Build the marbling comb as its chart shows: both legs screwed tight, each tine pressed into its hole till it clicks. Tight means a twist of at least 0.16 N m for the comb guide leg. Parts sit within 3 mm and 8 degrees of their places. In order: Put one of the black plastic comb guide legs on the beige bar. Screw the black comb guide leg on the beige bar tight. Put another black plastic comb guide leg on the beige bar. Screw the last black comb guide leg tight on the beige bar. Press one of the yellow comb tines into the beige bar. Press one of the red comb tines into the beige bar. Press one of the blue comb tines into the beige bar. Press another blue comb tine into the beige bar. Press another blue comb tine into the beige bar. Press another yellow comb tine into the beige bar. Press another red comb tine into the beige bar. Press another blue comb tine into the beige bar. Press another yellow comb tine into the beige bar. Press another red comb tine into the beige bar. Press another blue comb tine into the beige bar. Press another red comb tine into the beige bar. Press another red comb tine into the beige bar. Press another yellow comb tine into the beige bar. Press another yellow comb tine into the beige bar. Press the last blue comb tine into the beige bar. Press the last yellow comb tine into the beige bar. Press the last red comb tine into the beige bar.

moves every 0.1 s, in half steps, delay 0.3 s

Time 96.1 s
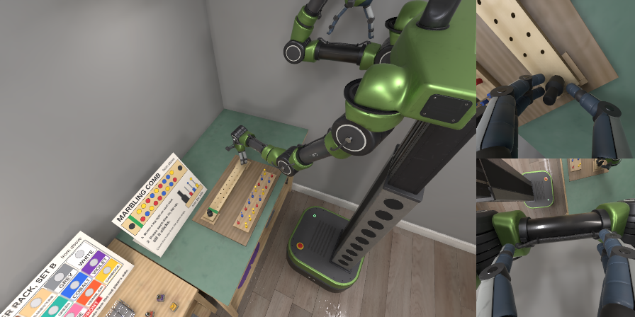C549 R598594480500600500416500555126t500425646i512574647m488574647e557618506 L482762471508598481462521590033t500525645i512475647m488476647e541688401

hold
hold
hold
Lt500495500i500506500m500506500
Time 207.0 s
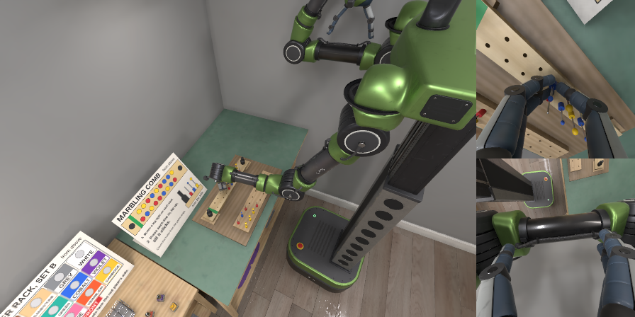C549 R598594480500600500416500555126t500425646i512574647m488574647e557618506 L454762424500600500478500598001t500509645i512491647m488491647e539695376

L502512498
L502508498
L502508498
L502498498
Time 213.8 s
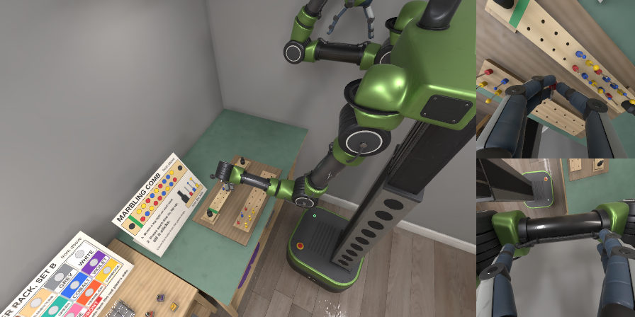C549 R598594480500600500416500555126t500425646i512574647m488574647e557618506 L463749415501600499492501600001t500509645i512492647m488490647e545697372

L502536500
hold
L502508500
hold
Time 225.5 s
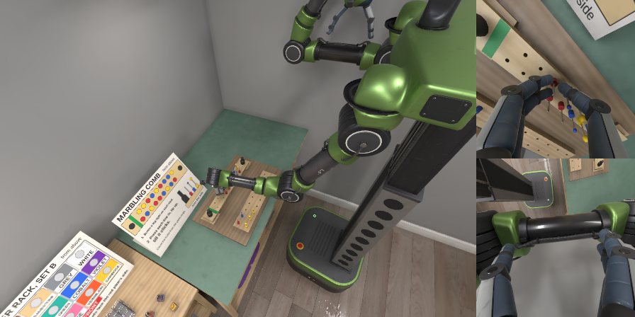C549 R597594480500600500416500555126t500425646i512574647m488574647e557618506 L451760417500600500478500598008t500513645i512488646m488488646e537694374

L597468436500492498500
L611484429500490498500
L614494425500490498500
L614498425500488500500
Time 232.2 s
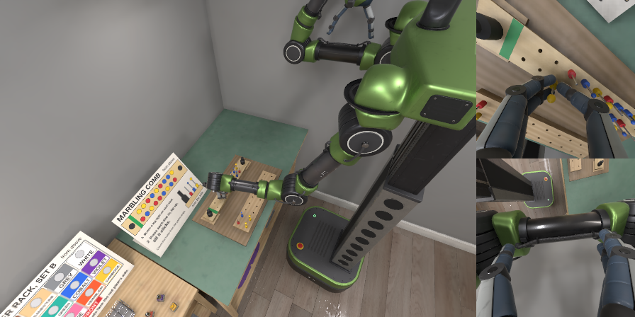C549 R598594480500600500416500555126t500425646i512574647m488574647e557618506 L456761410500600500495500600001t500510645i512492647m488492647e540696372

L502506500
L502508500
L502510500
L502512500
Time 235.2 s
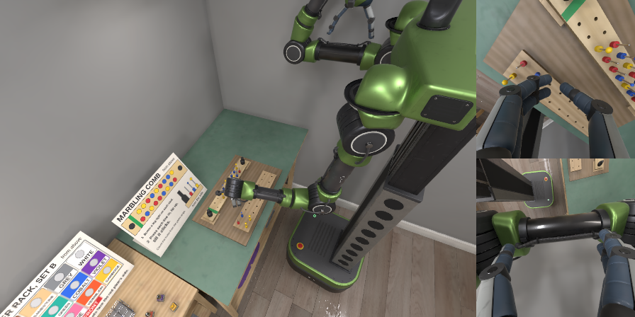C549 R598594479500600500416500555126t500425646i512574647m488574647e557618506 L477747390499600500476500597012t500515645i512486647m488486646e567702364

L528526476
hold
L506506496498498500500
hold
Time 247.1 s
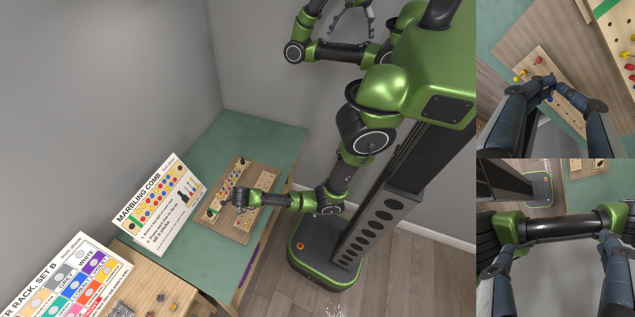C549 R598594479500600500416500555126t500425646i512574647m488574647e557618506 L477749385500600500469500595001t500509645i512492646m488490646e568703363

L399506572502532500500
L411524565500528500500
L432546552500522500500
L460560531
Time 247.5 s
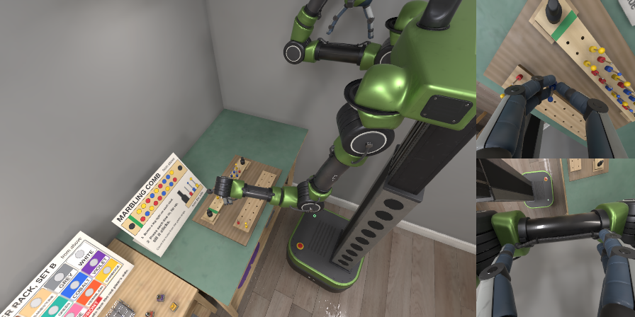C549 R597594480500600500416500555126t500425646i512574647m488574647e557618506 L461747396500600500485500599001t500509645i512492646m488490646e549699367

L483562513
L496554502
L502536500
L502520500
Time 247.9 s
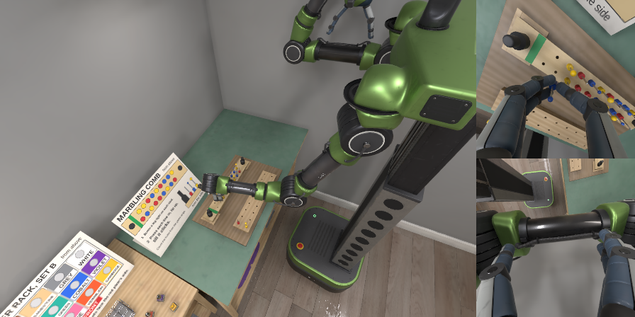C549 R597594480500600500416500555126t500425646i512574647m488574647e557618506 L452755403501600500495500600001t500509645i512492646m488490646e538695370

L502508500
hold
L502498500500500502500
hold
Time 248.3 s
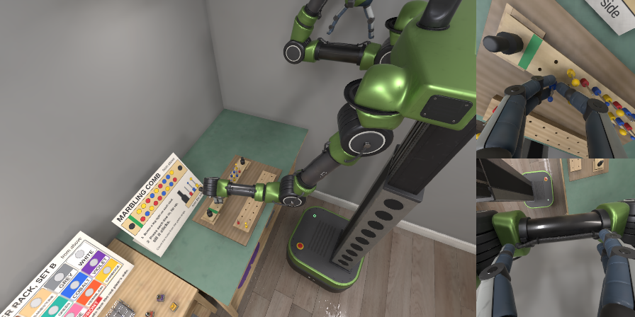C549 R598594479500600500416500555126t500425646i512574647m488574647e557618506 L452760403500600500495500600001t500509645i512492646m488490646e537695370

hold
hold
L502500498
hold
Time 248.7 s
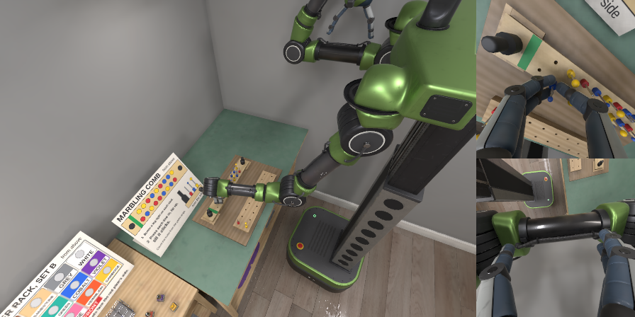C549 R598594479500600500416500555126t500425646i512574647m488574647e557618506 L452760403500600500495500600001t500509645i512492646m488490646e538695370

L502502498
L502502500
L502504500
L502504500
L502504500
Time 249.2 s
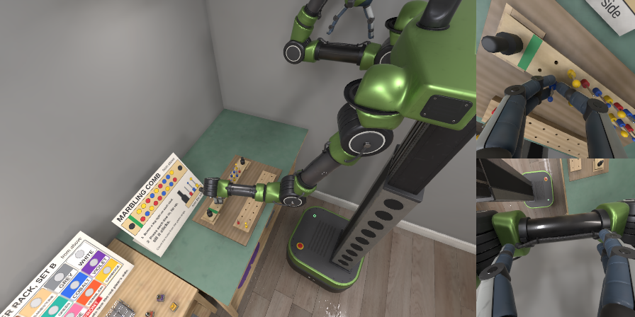C549 R597594480500600500416500555126t500425646i512574647m488574647e557618506 L452760403500600500495500600001t500509645i512492646m488490646e538695370

L502506500
L502508500
L502510500
L502512500
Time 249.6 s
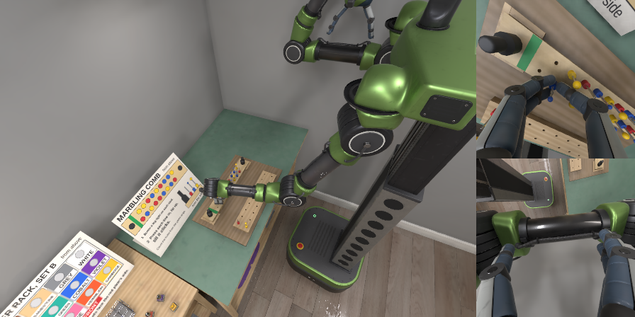C549 R598594479500600500416500555126t500425646i512574647m488574647e557618506 L452761403500600500495500600001t500509645i512492646m488490646e538695370

L502512500
L502512500
L502510500
hold
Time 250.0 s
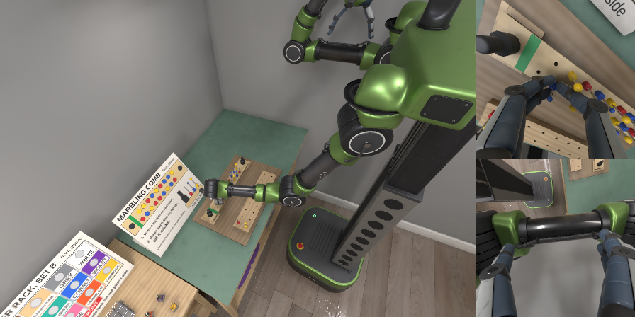C549 R598594480500600500416500555126t500425646i512574647m488574647e557618506 L452763403500600500495500600001t500509645i512492646m488490646e537695370

L502498498
hold
hold
hold
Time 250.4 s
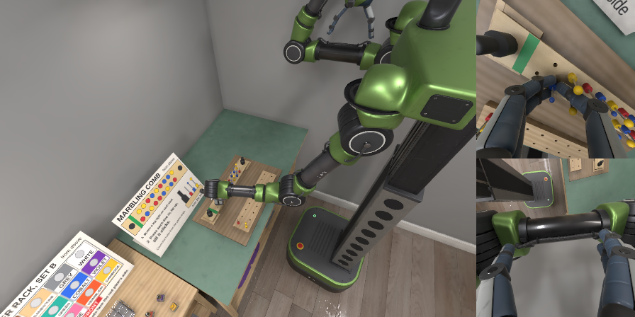C549 R598594480500600500416500555126t500425646i512574647m488574647e557618506 L452764403499600500495500600001t500509645i512492646m488490646e537695370

hold
hold
L504496498t500497499i500501500
L504490498t500499500m500501500
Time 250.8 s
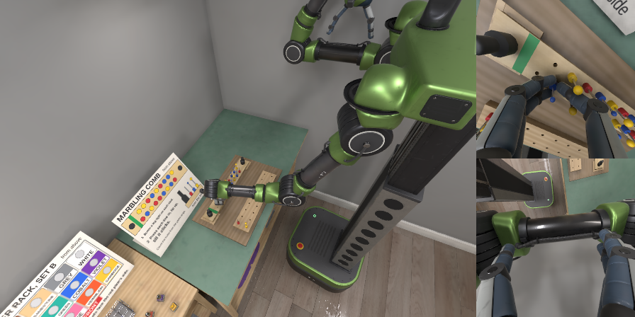C549 R598594480500600500416500555126t500425646i512574647m488574647e557618506 L452764403500600500495500600001t500510645i512492646m488490646e537695370

L504472498t500501500i500499500m500499500
L504448496t500502500i500498500m500497500
L507420493500498500500t500503500i500496500m500496500
L517406485500496500500t500504500i500495500m500497500
L543420458500490500500
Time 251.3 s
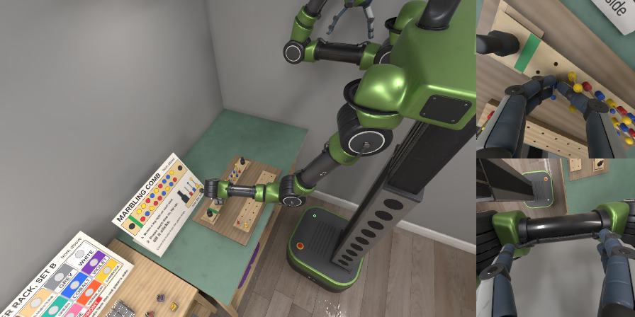C549 R597594479500600500416500555126t500425646i512574647m488574647e557618506 L452761403500600500495500600003t500511646i512491646m488490646e538695370

L571446430500484500500
L593474408500478498500m500499500
L602488398500474498500i500499500
L606496395500472498500
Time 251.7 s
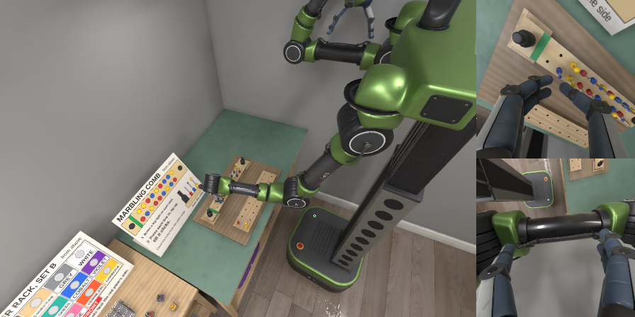C549 R597594480500600500416500555126t500425646i512574647m488574647e557618506 L457748398499600500491500600011t500515646i512487646m488487646e545698367

L606500395500470500500
L599506404500474500500
L589510415500478500500
L569522434498484498500
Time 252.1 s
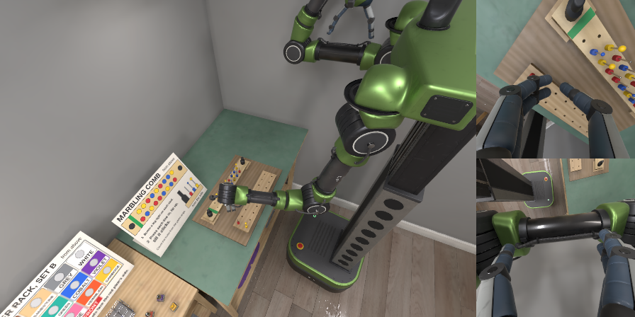C549 R598594479500600500416500555126t500425646i512574647m488574647e557618506 L472747381499600501476499597012t500515646i512486646m488486646e563702363

L548530454498488498500
L526526474
hold
hold
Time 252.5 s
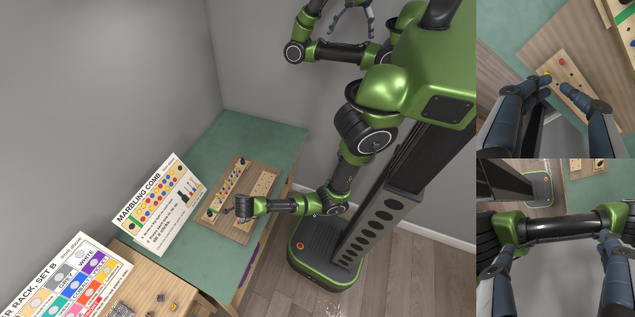C549 R598594480500600500416500555126t500425646i512574647m488574647e557618506 L484750370499600501466499594012t500515646i512486646m488486646e576703363

hold
hold
L502516500t500502500i500498500m500499500
L502534500
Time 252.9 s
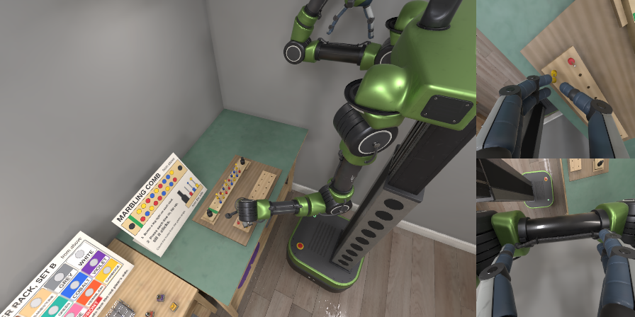C549 R597594480500600500416500555126t500425646i512574647m488574647e557618506 L486752368500600500465500593012t500515646i512486646m488486646e577703363

L502554500
L502564500m500499500
L502558498
L502546498
L502528498
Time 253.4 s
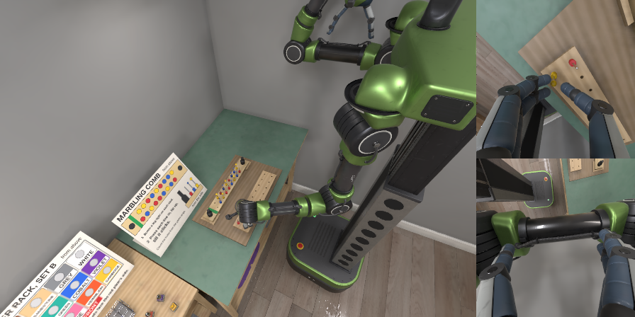C549 R598594480500600500416500555126t500425646i512574647m488574647e557618506 L486757368500600500465500594015t500517646i512484646m488485646e578703363

hold
hold
hold
hold
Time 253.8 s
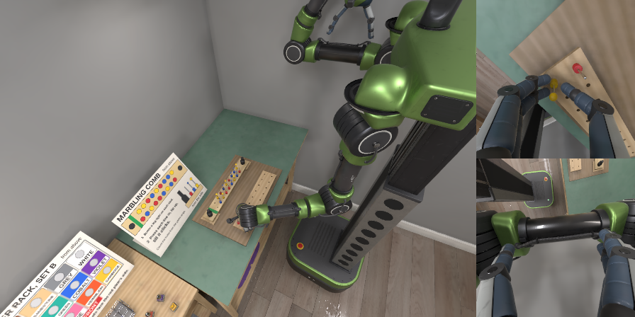C549 R598594480500600500416500555126t500425646i512574647m488574647e557618506 L486765368500600500464500593015t500517646i512484646m488485646e577703363

Lt500495500i500505500m500504500
hold
Lt500495500m500504500
Lt500494500i500505500m500505500
Lt500495500i500505500
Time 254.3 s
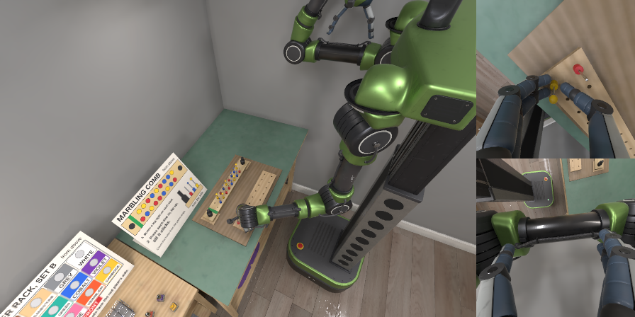C549 R598594480500600500416500555126t500425646i512574647m488574647e557618506 L486765368500600500465500593009t500513646i512487647m488487646e577703363

Lt500499500i500505500m500502500
L502488500t500497498i500501499m500502499
L502470500t500494497i500502498m500504498
L502444500
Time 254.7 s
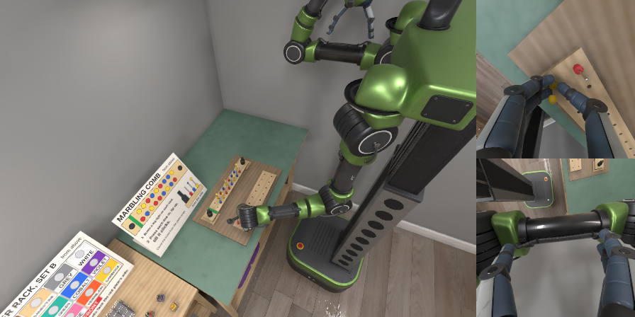C549 R598594480500600500416500555126t500425646i512574647m488574647e557618506 L486765368500600500465500593003t500510646i512491647m488489647e577703363

L502420500i500503499
L487408513500502500500
L459414535500504500500m500505498
L429434560500506500500
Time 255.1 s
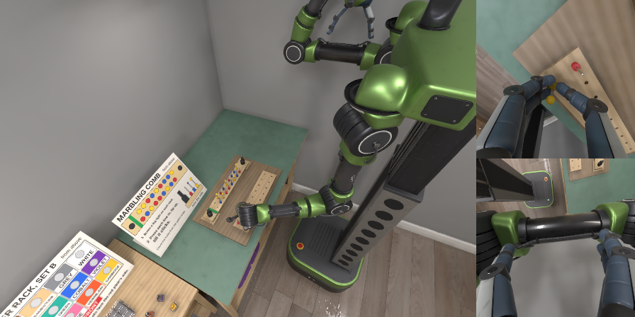C549 R597594480500600500416500555126t500425646i512574647m488574647e557618506 L486758368500600500465500594001t500509645i512491646m488490647e578703363

L406460578500508500500
L395482587500510500500
L389492591502512500500
L387496593502512500500
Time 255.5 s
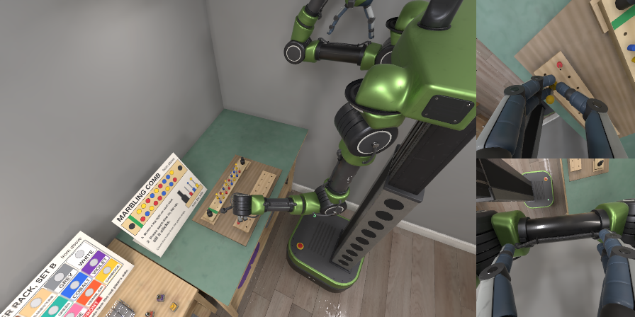C549 R598594480500600500416500555126t500425646i512574647m488574647e557618506 L477747375500600500467500594001t500509645i512491646m488490646e568703363

L389496593502512500500
L393504591500510502500
L398520584500508502500
L419540569500506502500
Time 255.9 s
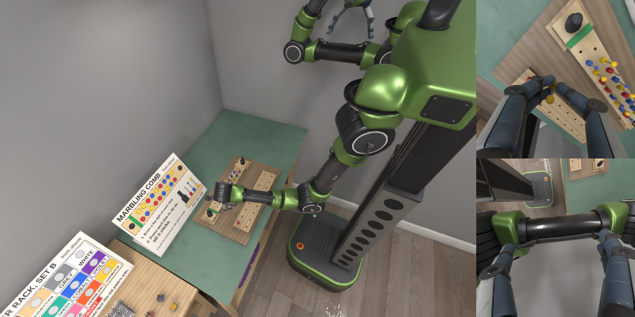C549 R597594480500600500416500555126t500425646i512574647m488574647e557618506 L459746390501600500473500596001t500509645i512491646m488490646e549699365

L449560544
L478566520
L496560504
L502540498
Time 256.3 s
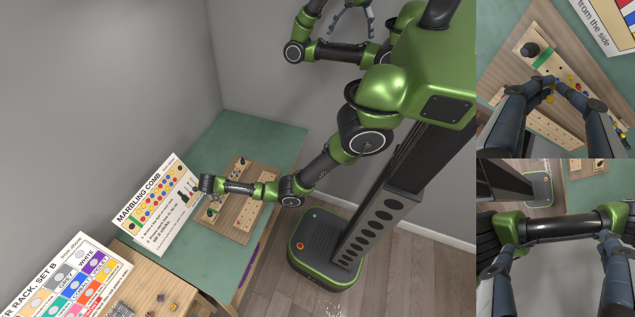C549 R597594480500600500416500555126t500425646i512574647m488574647e557618506 L445751402501600499477501597001t500509645i512491646m488490646e534693370

L504522498
hold
hold
hold
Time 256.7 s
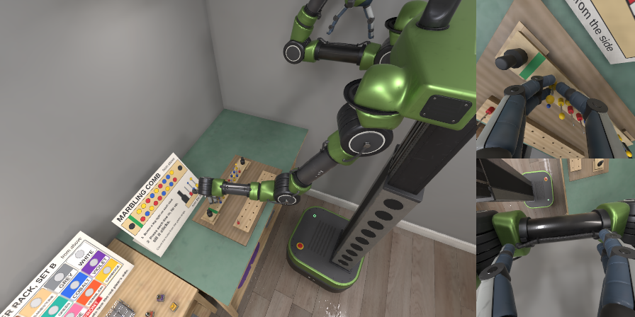C549 R598594479500600500416500555126t500425646i512574647m488574647e557618506 L444759403500600500477500597001t500509645i512491646m488490646e532692370

hold
L502498500
L502500500
L500500500
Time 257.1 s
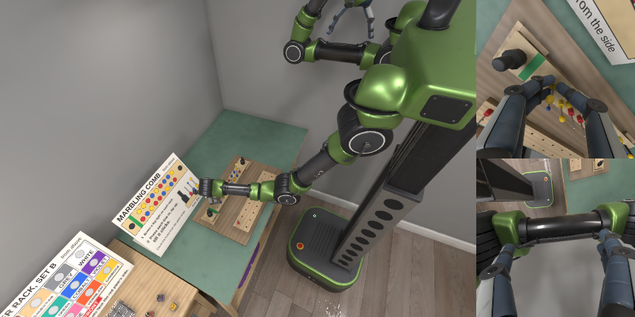C549 R597594480500600500416500555126t500425646i512574647m488574647e557618506 L444760403500600500477500597001t500509645i512491646m488490646e532692370

L500502500
L500502500
L502504500
L502504500
L502504500
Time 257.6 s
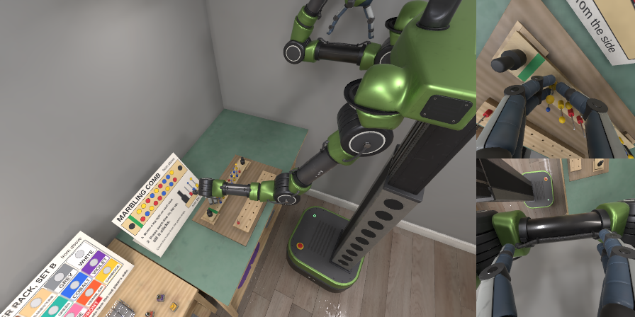C549 R598594479500600500416500555126t500425646i512574647m488574647e557618506 L443761403500600500477500597001t500509645i512491646m488490646e532692371

L502506500
L502508500
L502510500
L502512500
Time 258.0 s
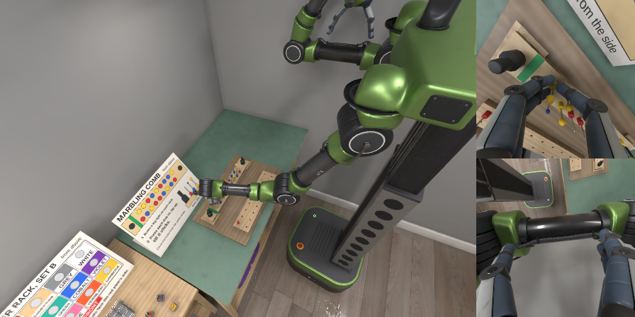C549 R598594479500600500416500555126t500425646i512574647m488574647e557618506 L443761403500600500477500597001t500509645i512491646m488490646e532692371

L502512500
L504512500
L502508500
hold
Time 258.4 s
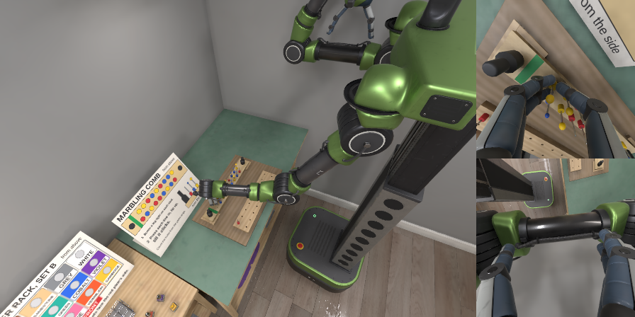C549 R598594480500600500416500555126t500425646i512574647m488574647e557618506 L443764403500600500477500597001t500509645i512491646m488490646e531692371

L502498500
L502498498
hold
L502498498
hold
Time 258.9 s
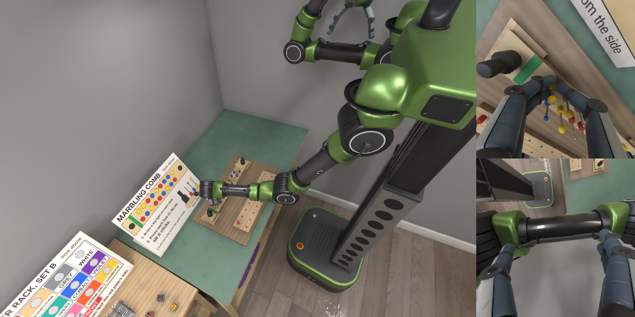C549 R598594480500600500416500555126t500425646i512574647m488574647e557618506 L443764403500600500477500597001t500509645i512492646m488490646e531692371

hold
L502496498m500503499
L502492498t500497499i500501500m500502500
L502474498t500501500i500498500m500499500
L504452498t500505500i500495500m500496500
L506422496t500505500i500495500
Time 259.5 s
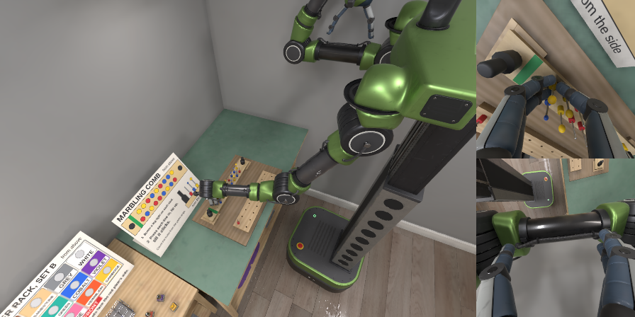C549 R598594480500600500416500555126t500425646i512574647m488574647e557618506 L443764403500600500477500597001t500509645i512492646m488490646e531692371

L513408491
L538418469500498500500
L564442443500494500500
L588470423500490500500
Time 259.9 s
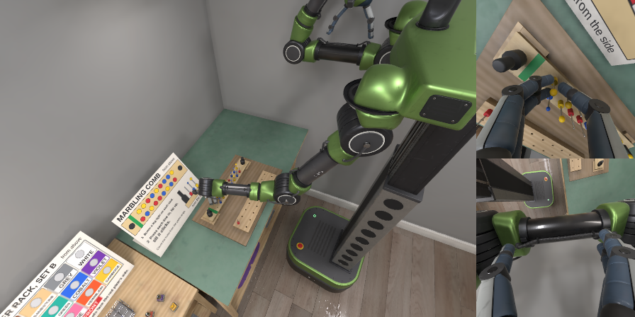C549 R597594479500600500416500555126t500425646i512574647m488574647e557618506 L444756402500600500477500597009t500514646i512487646m488487646e533693370

L599486412500488500500
L605496409500486498500
L603500410500486498500
L595504414500488498500
